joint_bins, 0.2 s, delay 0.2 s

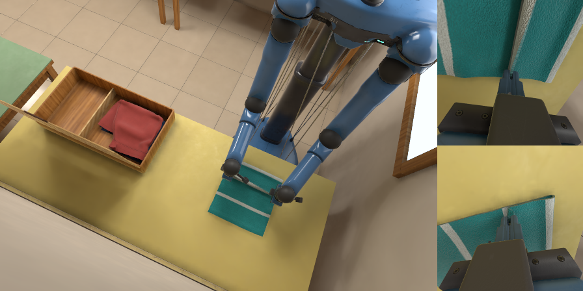R joints -2 19 68 1 -99 94, 501 -198 41, -21 1 -98, -98 3 21, 5. L joints -18 27 55 3 -93 -74, 519 62 41, -20 1 -98, -98 3 20, 3. Torso joints 802. Base. Camera 957 -205 1403, -39 -7 -92, -38 92 9

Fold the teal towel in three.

128 129 127 128 128 128 0 128 129 126 128 129 128 0 128 128 128 128
